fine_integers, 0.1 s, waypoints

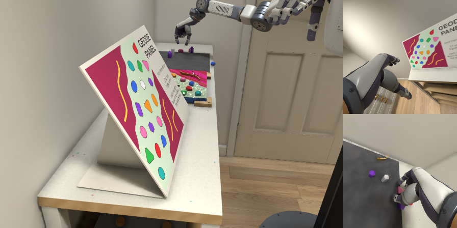R 211 -895 924, 3 -1 -100, 61 -79 3, 20, tips 15 22 124, 15 72 125, 6 43 73, -10 41 66, -21 39 59. L 381 22 1162, 35 0 -94, -94 -2 -35, 96, tips 15 12 123, 21 -106 124, 4 -106 125, -13 -107 122, -28 -104 102. Base. Camera 832 470 1257, -34 -82 -45, -93 37 2
21061,-89522,92398,29522,10155,375,2033,1522,2204,12437,1542,7172,12548,617,4304,7350,-998,4056,6572,-2145,3874,5939,38132,2152,116225,-20503,20090,-3626,9600,1503,1198,12309,2110,-10565,12424,398,-10618,12530,-1255,-10691,12154,-2815,-10437,10222,0,0,0

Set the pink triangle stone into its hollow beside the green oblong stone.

19782,-93290,90570,29655,9453,118,2053,1513,2190,12437,1535,7144,12543,635,4320,7312,-1003,4068,6560,-2074,3882,5891,38143,2167,116213,-20505,20088,-3614,9600,1502,1196,12309,2112,-10564,12424,399,-10618,12530,-1257,-10691,12154,-2817,-10436,10223,-33,16,-3
